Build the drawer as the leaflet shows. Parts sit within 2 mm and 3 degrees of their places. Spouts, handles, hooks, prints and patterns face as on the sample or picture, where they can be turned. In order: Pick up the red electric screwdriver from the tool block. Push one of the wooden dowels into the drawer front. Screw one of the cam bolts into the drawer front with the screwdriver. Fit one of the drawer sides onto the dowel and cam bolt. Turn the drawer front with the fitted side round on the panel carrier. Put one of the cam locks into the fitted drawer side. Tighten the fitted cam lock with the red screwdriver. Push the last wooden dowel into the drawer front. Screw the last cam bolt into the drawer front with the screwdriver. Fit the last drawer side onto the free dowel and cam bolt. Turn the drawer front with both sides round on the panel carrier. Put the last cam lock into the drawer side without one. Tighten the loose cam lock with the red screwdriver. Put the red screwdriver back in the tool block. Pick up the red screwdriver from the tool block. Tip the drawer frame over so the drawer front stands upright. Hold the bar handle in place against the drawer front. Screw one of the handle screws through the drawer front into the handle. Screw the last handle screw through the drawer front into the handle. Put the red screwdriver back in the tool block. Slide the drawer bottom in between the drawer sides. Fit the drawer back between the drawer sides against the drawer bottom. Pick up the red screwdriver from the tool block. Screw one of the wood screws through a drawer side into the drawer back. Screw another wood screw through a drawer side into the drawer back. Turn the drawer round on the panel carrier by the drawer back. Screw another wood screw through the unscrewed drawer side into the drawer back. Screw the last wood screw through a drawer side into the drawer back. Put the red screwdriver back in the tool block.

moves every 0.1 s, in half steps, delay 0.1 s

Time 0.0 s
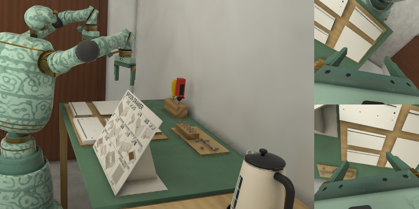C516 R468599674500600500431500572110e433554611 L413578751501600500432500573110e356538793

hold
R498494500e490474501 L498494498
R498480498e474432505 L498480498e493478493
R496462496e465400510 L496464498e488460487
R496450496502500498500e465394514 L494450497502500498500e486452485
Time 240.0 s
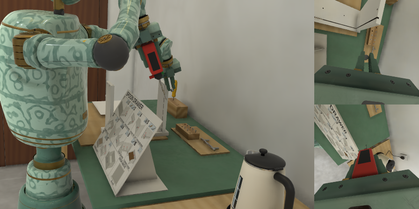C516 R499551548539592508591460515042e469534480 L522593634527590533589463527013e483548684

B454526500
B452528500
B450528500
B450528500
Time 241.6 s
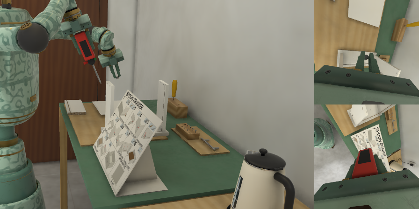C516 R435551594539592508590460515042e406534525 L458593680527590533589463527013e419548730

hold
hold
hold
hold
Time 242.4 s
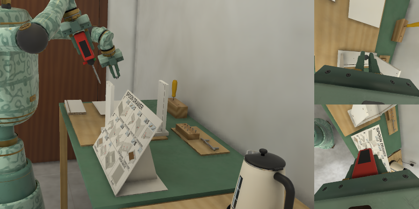C516 R435551594539592508590460515042e406534525 L458593680527590533589463528013e419548729

L464524477489484487500
L457532472487480487500
L455538468484476486500
L455544467480472483500
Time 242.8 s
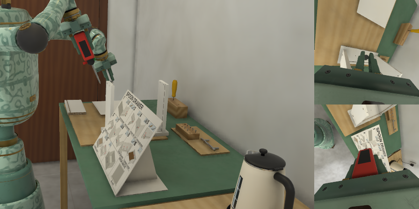C516 R435551594539592508590460515042e406534525 L449600674532590528579458545013e419551729

L457546468480472483500
L460546469480472483500
L465546470482472482500e503538483
L471546472482472482500
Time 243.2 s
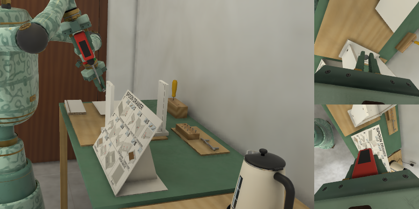C516 R435551594539592508590460515042e406534525 L442609667538590523563457564013e420555727

L478546473481472480500
L480546474480472481500
L483544475480472483500
L486542476482472482500
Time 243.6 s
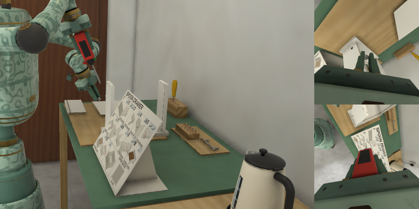C516 R435551594539592508590460515042e406534525 L437620662545587520542460581013e420564722

L491540478481474480500
L494540479481474480500
L496538478482472482500
L499534476482472482500
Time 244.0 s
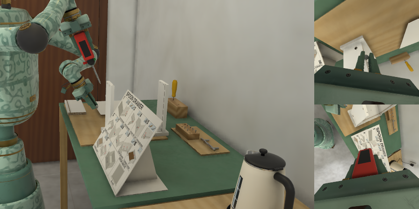C516 R435551594539592508590460515042e406534525 L436629657553583519519467593013e419572717

L502532477480472483500
L505528478480472481500
L507524479481474480500
L509520478481474480500
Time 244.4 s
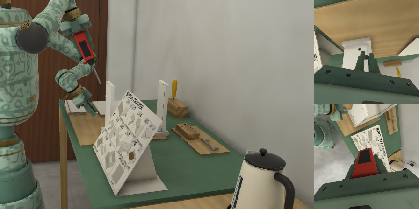C516 R435551594539592508590460515042e406534525 L437635652560578519494480598013e418580712

L510516475482472482500e482540473
L511516477482474482500e471550477
L519526484484478486500e468546485
L527536491488484488500e475534490
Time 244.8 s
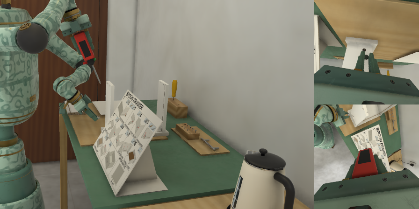C516 R435551593539592508590460515042e406534525 L440641647566572523471496596013e412592705

L527536500492492493500e482522495
L520530504e486514503
L511516504500500500500
hold
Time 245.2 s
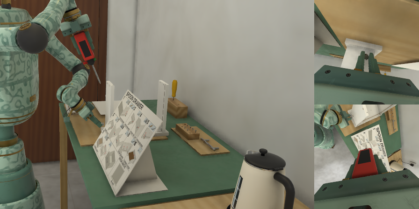C516 R435551594539592508590460515042e406534525 L445647647567571523467500594013e409595705

hold
hold
hold
L509508505e493506504
L515516508499498498500e487510506
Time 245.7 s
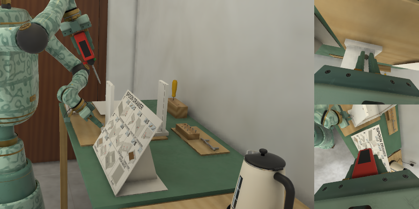C516 R435551594539592508590460515042e406534525 L445647647567571523467500594013e409595705

L511512508e491508504
Le497502504
hold
L500498500
hold
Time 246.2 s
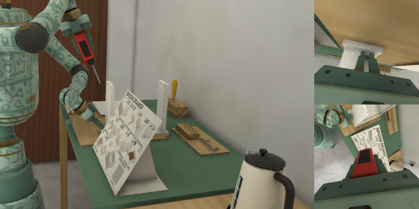C516 R435551594539592508590460515042e406534525 L447649648567570523466501594013e407596706

L503498501
L503498501
L505500502
L505500502
L505500502499502503500
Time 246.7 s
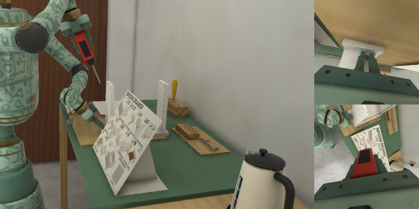C516 R435551594539592508590460515042e406534525 L448649648567570523466501594013e407596706

L504498503
L505500502
L506500504
L500500500
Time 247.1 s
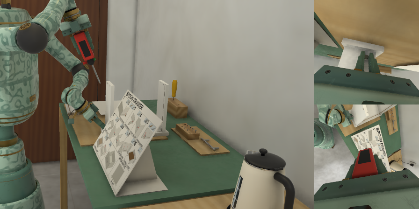C516 R435551594539592508590460515042e406534525 L449649649566571523467501594013e408595706

hold
hold
hold
hold
hold
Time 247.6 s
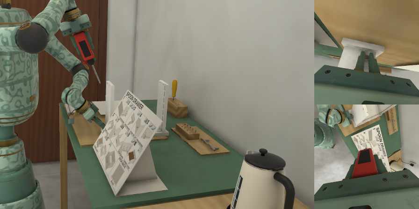C516 R435551594539592508590460515042e406534525 L449649649566571523467501594013e408595706

L500500500500500500513
hold
hold
hold
hold
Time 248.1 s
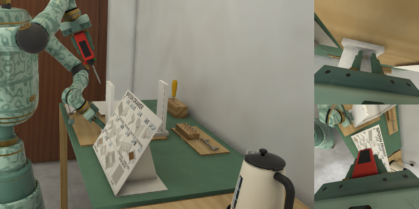C516 R435551594539592508590460515042e406534525 L449649649566571523467501594026e408595706

hold
L486490494
L472478489e479522495
L469464486e467532496
L475454490e464534495
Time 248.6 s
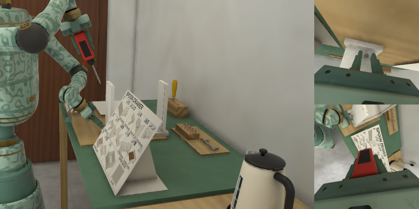C516 R435551594539592508590460515042e406534525 L445645647566571523467501594026e404599706

L481458494e463532494
L487470495e467528492
L492482497e479516493
hold
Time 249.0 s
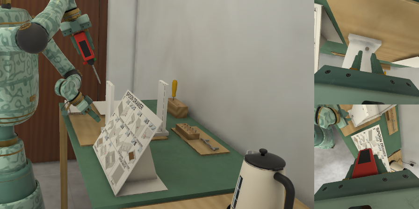C516 R435551594539592508590460515042e406534525 L442639646566571523467501594026e399604705

hold
hold
B499501496
B495505486
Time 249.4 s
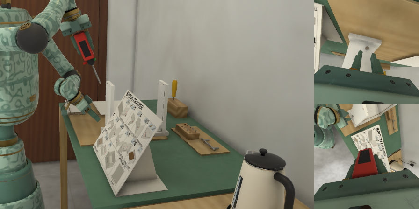C516 R435551593539592508591460514042e405534525 L442638645566571523467500594026e398605704

B489511471
B484517456
B481521444
B478525435
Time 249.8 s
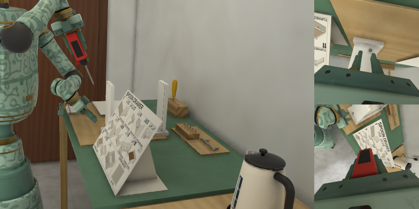C516 R427551589540592504592460506042e394534525 L438638641568571516476500597026e400605704

B476527430
B476527428
B477526431
B479524437
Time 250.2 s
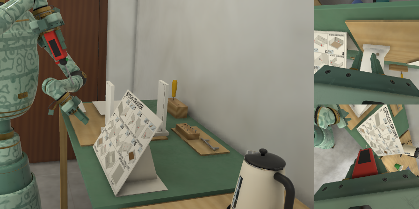C516 R406551584540592495590460484042e355534529 L429638631570571500500500600026e407605701

B482520448
B486515459
B491510473
hold
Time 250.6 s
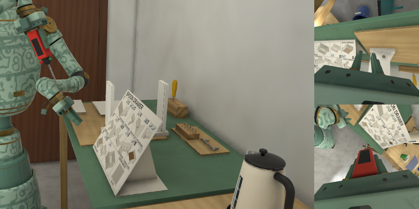C516 R395551583539592490588460473042e339534534 L423638627570571491512501599026e409605699

hold
hold
hold
hold
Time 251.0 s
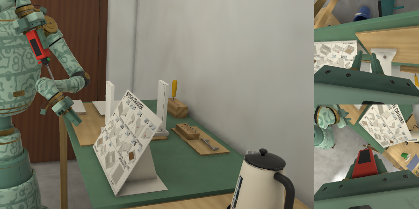C516 R394552582538592490588460473042e337534535 L423638626570571491513500599026e410605699

hold
Re488478496
Re472452491
Re466440495
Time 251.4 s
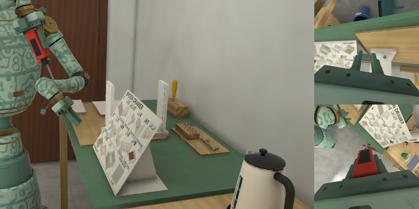C516 R394552582538592489588460473042e336532534 L423638626570571491513500599026e410605699

Re466436499
Re466438502
Re465436506
Re466434512
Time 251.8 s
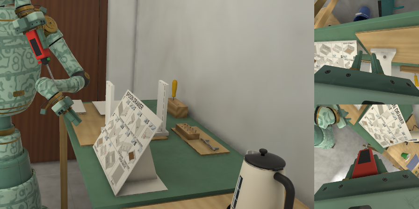C516 R394552583538592489588460472042e327516534 L423638626570571491513501599026e410605699

Re470444513
hold
hold
hold
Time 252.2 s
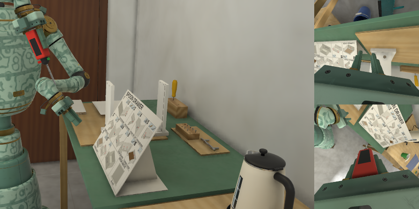C516 R394551583539592489587460472042e323509536 L423638626570571491513501599026e410605699

R504516505504500495500 L503494520500500503500
R507538510509502492500e507548480 L506490542501500506500
R509560514511502488500 L509486562502500511500
R511574516514502485500 L512482574502500514500e519480574
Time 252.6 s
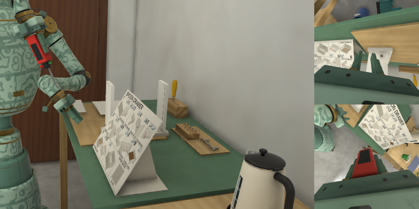C516 R395557584542590493586458470042e324514534 L424637632567573491513501599026e411604703

R512588517518504483500 L518478586502500514500e527466588
R511596518520504480500 L523474595504500515500e529452597
R508600516520504480500 L529470597504500518500e531436601
R506600515520504480500e473594482 L537466593503500520500
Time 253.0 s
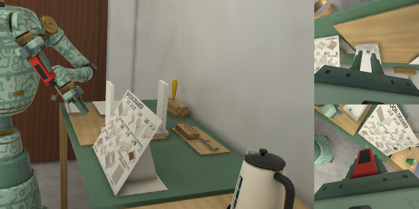C516 R398577587554584503579451462042e324531529 L428632651559581492514500599026e416597721

R505602514523504480500e466596489 L544464588504500521500
R502600514523504480500 L550464583504500521500
R498600516522504477500 L558464576503500522500
R498600519522504477500 L567464568503502522474
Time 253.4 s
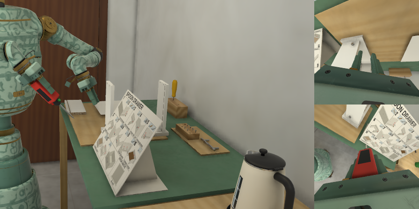C516 R400601591567572516568447450042e316558527 L439623671544590493515500599026e421574746

R498600523522504477500 L577472553504502525500
R497598528524506475500 L588480536505500526500
R496594535526506475500 L593498513505500526500
R497588543526504475500 L591514489504502525500
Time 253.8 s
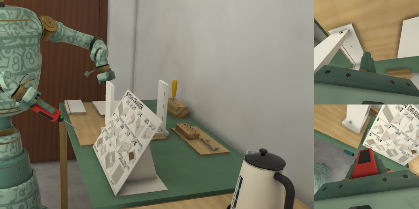C516 R400622596580555524556446438042e305579533 L457620679526597496515500599000e422565750

R498580556526504475500 L586530469503502522500
R498572566528504473500 L577540455504502521500
R500560580528506473500 L565552444504502518500
R505550589526506475500e442610647 L556558439503502512500
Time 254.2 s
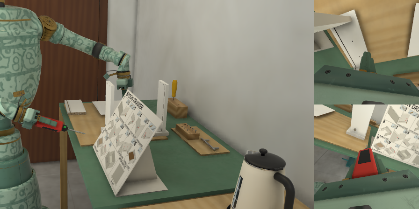C516 R401638610589533531544450426042e295602552 L475628670509600498516501599000e429573731

R509536597522504477500e445596672 L547564441504502511500
R512526597520504480500e454576691 L542568444503502510500
R524520581515504486500 L527570458502502507500
R536514562512504491500 L515568474
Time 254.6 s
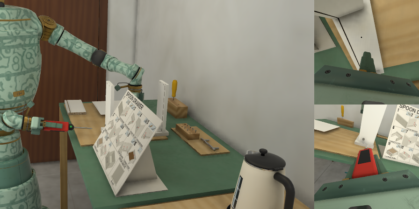C516 R405644629594515532535456418042e286619588 L484642659499600499517501599000e432579709

R538506539 L507554488
R532502521 L501540496
R520498507 L498522499
R506498502 L498508499
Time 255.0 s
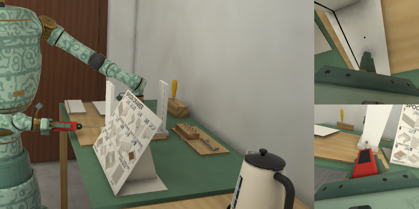C516 R411646634594513531534457416042e291620598 L485650658500600499517501598000e431581704

hold
hold
hold
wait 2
R500496500
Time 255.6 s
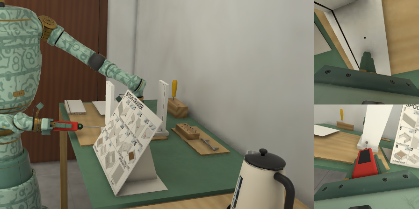C516 R411646634594513531534457416042e292620598 L485651657500600499518500598000e431582704

hold
hold
hold
R509492502 L498510499
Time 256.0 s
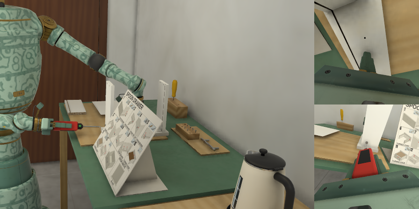C516 R412645634594513531534457416042e292620598 L485651657500600499518500598000e431582704

R518488503 L497524500502500501500
R516492502 L497528500
L499526502
R506498502 L499528502
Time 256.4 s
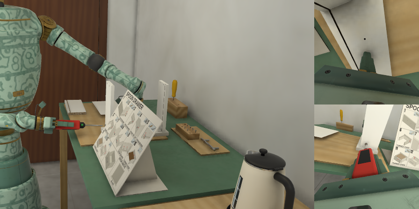C516 R414644635594513531534457416042e295620596 L485653657501600500517500598000e430582701

R509500502
R509500502 L499528502500500503500
hold
hold
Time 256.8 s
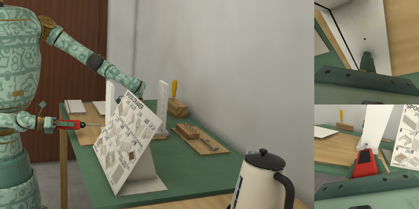C516 R414644635594513531534457416042e296620597 L485653657500600500517500598000e430582701

hold
hold
R506500499
R508502499
R511502498
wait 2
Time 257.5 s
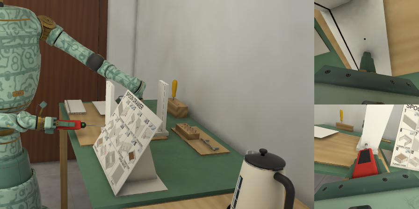C516 R415644635594513531534457416042e297620597 L485653657500600500517500598000e430582701

hold
R506502499 L499530502
R507506500 L500532500
R509504502
R512502501
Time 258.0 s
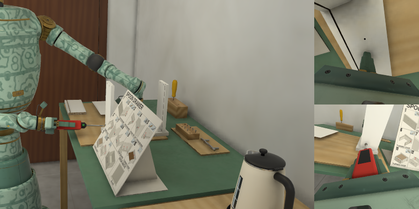C516 R415645635594513531534457416042e297620598 L485653657500600500517500598000e430582701

R513500500
R512500501
R512500501
R514500501
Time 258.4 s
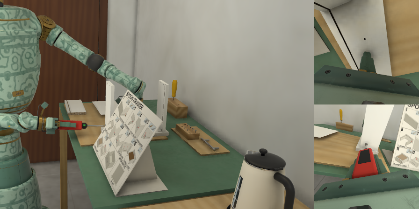C516 R416645636594513531534457416042e298621598 L485653657500600500517500598000e430582701

R516500502
R518500503
R518500503
R514500501
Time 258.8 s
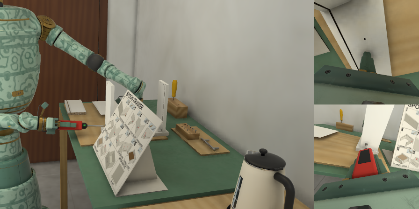C516 R417645636594513532534457416042e299621598 L485653657501600500517500598000e430582701

hold
hold
hold
R506500499
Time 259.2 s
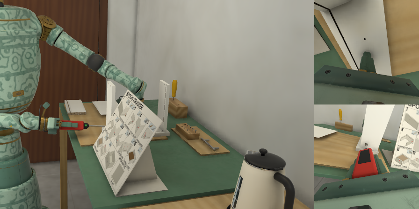C516 R418645636594513531534457416042e299621598 L486653657501600500518500598000e430582700

R504500498
hold
hold
R506500499
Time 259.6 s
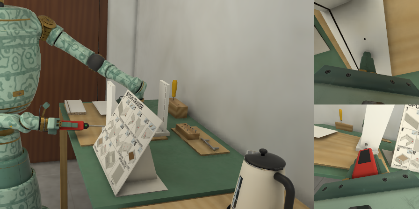C516 R418645635594513532534457416042e299621598 L486653657501600500518500598000e430582700

R507500500 L489534504
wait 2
R512500501
R515502504
R521502506
R522502507500502500500
R524502505
